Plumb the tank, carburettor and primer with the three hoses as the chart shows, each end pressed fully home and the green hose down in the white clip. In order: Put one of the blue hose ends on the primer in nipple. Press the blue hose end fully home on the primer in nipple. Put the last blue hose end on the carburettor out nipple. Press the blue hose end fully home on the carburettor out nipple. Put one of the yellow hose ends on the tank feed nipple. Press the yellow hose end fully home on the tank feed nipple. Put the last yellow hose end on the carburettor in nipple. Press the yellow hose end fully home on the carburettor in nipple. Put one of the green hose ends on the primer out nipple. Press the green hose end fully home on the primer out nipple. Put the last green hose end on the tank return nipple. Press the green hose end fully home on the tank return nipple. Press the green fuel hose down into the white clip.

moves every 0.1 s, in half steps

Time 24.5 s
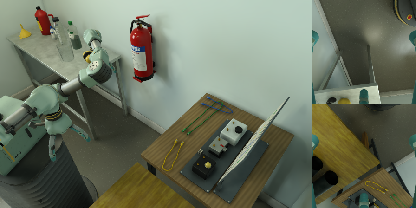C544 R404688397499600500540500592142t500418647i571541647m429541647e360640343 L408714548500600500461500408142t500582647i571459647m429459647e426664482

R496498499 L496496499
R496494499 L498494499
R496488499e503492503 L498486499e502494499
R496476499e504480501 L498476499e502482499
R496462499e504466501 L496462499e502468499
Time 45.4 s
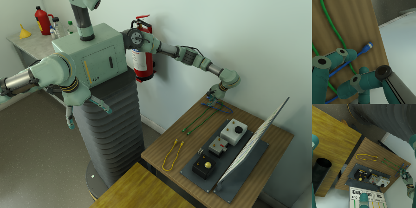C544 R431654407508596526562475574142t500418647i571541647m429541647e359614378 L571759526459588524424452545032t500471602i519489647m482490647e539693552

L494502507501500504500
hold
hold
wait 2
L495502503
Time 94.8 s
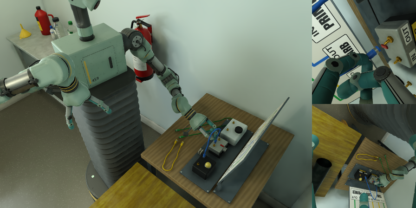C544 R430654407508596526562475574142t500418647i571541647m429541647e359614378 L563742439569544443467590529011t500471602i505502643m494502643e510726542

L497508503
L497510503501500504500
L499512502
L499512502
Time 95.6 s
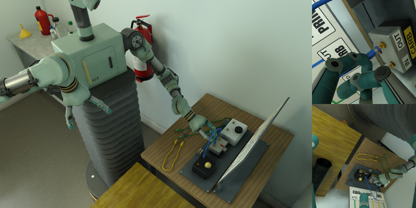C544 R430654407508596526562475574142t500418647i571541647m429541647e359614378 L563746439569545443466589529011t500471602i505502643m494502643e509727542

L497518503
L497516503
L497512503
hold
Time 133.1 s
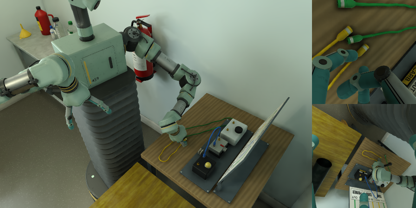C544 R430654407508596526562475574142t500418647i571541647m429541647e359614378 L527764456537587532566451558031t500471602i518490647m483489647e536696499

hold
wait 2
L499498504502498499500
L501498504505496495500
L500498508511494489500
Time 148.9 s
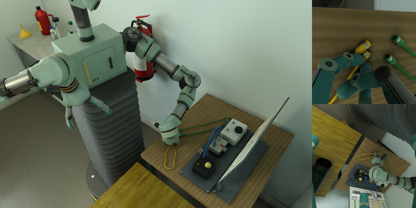C544 R430654407508596526562475574142t500418647i571541647m429541647e359614378 L511768459509590543516456588019t500471602i508494644m487496650e535694493

L472500517500466500500
L467500522499460502500
L465500524499456502500
L462500525500456500500
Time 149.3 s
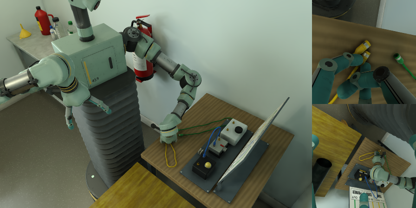C544 R430654407508596526562475574142t500418647i571541647m429541647e359614378 L505768461500590544496456590019t500471602i508494644m487496650e536693495

L462500527500456500500
L461498529500456500500
L463498531499458502500e506512533
L464500532499460502500
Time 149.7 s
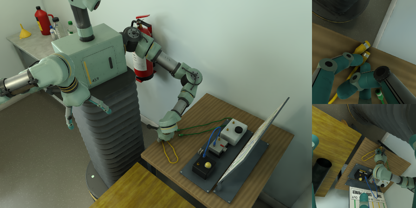C544 R430654407508596526562475574142t500418647i571541647m429541647e359614378 L499768465489590542473456586019t500471602i508494644m487495650e537694500

L464500534499464502500
L470500535500468500500
L474500536500472500500
L482500537500476500500
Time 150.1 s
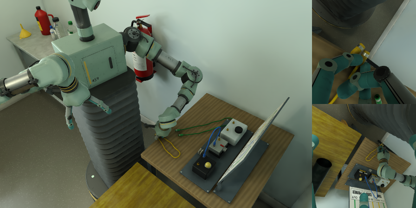C544 R430654407508596526562475574142t500418647i571541647m429541647e359614378 L493768471480590539457456579019t500471602i508493644m487495650e539695506

L489498534500482500500
L497496532500488500500
L502498530500492500500
L503498526
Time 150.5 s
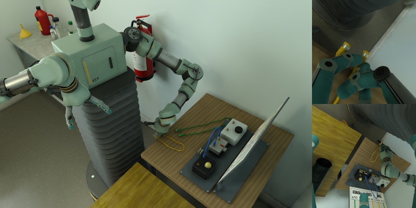C544 R430654407508596526562475574142t500418647i571541647m429541647e359614378 L492768476477590537450456575020t500471602i508493645m487495650e540695512

L502498521
L502498515500498500500
L501498511
hold
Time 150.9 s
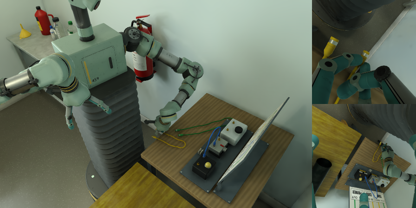C544 R430654407508596526562475574142t500418647i571541647m429541647e359614378 L492769479476590537449456574020t500471602i508493645m487495650e541695515

hold
hold
hold
hold
Li514492499m492495501
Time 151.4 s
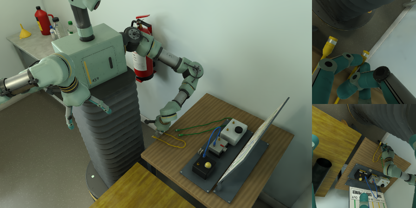C544 R430654407508596526562475574142t500418647i571541647m429541647e359614378 L492768479476590537449456574020t500471602i508493645m487495650e541695515

Li513493498m487493500
Li513493497m483492500
L499498502i508496501m495497499
Li502500503m503500498
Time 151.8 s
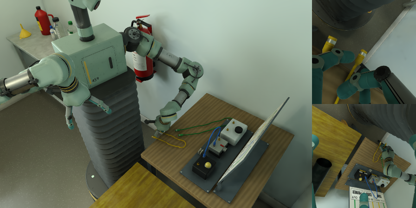C544 R430654407508596526562475574142t500418647i571541647m429541647e359614378 L493768479476590537449456574040t500471602i521486642m474487650e541695515

Li499502504m506501497
Li497503503
hold
hold
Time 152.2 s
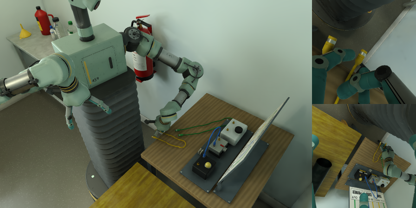C544 R430654407508596526562475574142t500418647i571541647m429541647e359614378 L493769479476590537449456574034t500471602i520488647m480489647e541695515

L499498502497494497500
L499500502493486494500
L497502503488474491500
L497506503485466488500
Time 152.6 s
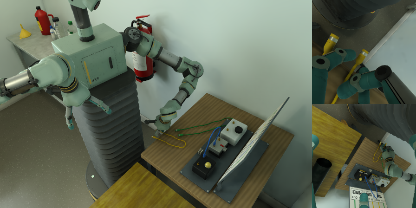C544 R430654407508596526562475574142t500418647i571541647m429541647e359614378 L493769479476592532442460571034t500471602i520488647m480489647e541695518

L497506503483462485500
L497506503483460485500
L495504503485466488500
L497504503488474491500
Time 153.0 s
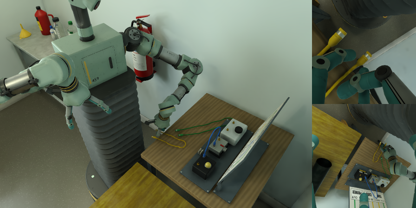C544 R430654407508596526562475574142t500418647i571541647m429541647e359614378 L492770479479596518425472559034t500471602i520488647m480489647e542695525

L498502501493484494500
hold
L499498502498498499500
hold
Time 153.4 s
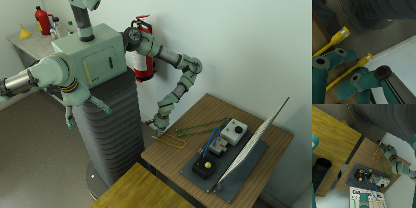C544 R430654407508596526562475574142t500418647i571541647m429541647e359614378 L492771479480597514420476555034t500471602i520488647m480489647e541696527

hold
Li492505500m508505500
Li480512493m520512493
Lm519511493
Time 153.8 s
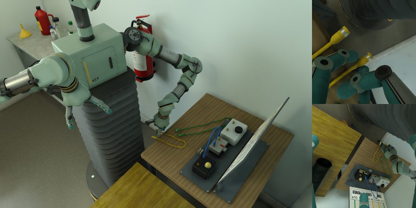C544 R430654407508596526562475574142t500418647i571541647m429541647e359614378 L492771479480597514420476555023t500471602i512493646m487493646e541696528

Li485509492m516509492
Li476509486m525509486
Li476507487m524507486
Lm524504487
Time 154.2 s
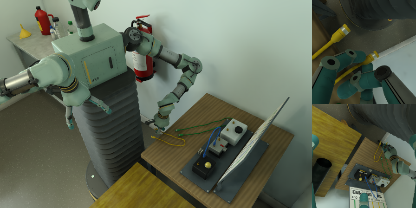C544 R430654407508596526562475574142t500418647i571541647m429541647e359614378 L492771479480597514420476555017t500471602i510501645m490502645e541696528

Li476503487
hold
hold
L498494499
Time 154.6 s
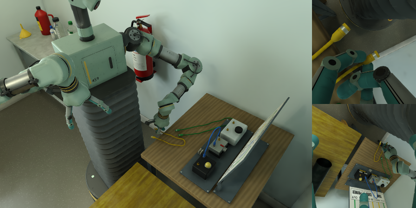C544 R430654407508596526562475574142t500418647i571541647m429541647e359614378 L492771479480597514420476555017t500471602i510501645m489501645e541696528

L498488499
L500478500e503494497
L502468501e507488498
L506456500501500498500e511480497
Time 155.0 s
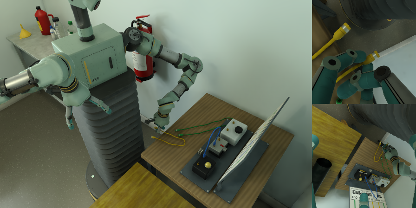C544 R430654407508596526562475574142t500418647i571541647m429541647e359614378 L492767479480597514420476555017t500471602i510501645m489501645e542695528

L511446499499500496500
L523442498499498489500
L538444498496498484500
L556448499494496476500
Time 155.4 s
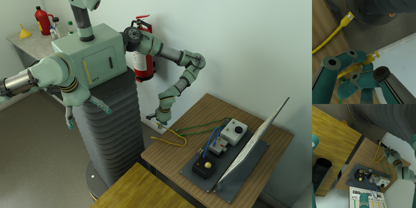C544 R430654407508596526562475574142t500418647i571541647m429541647e359614378 L497758478486598512418482555017t500471602i510501645m489501645e545689527

L570450500492496467500
L583454500490494460500
L589456499489494456500
L593456500489492456500
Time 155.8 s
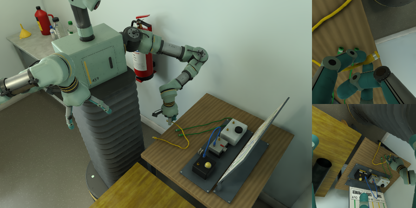C544 R430654407508596526562475574142t500418647i571541647m429541647e359614378 L512751478509599506415504552017t500471602i510501645m489501645e548681529

L593456500490494454500
L596458499490494454500
L594460498487496455500
L594464497483498456500
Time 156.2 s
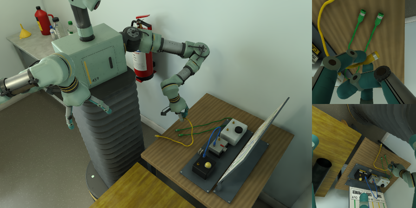C544 R430654407508596526562475574142t500418647i571541647m429541647e359614378 L530744477535594500418530548017t500471602i510501645m489501645e550676532

L594470497479502457500
L593480494474508460500
L593486492469514463500
L592492490464522463500
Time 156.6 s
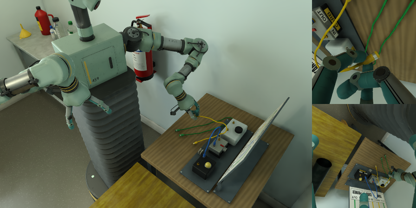C544 R430654407508596526562475574142t500418647i571541647m429541647e359614378 L547740475555582484430555545017t500471602i510501645m489501645e549675541

L592494488460526464500
L593496486460528464500
L593498486458528464500
L592500483458530464500
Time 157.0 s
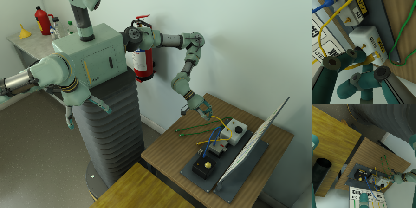C544 R430654407508596526562475574142t500418647i571541647m429541647e359614378 L564739472566562458451578538017t500471602i510501645m489501645e546673555

L589500485460530464500
L585504484463528467500
L579506484467526470500
L569512481473522476500
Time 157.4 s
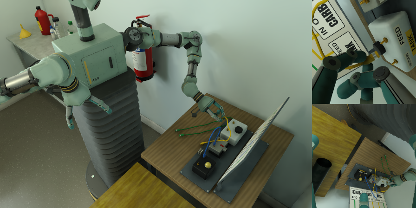C544 R430654407508596526562475574142t500418647i571541647m429541647e359614378 L579740468567537436472593525017t500471602i510501645m489501645e544674561

L555516480478516482500e499528479
L541516480487510488500e503524472
L526516482
L514510487
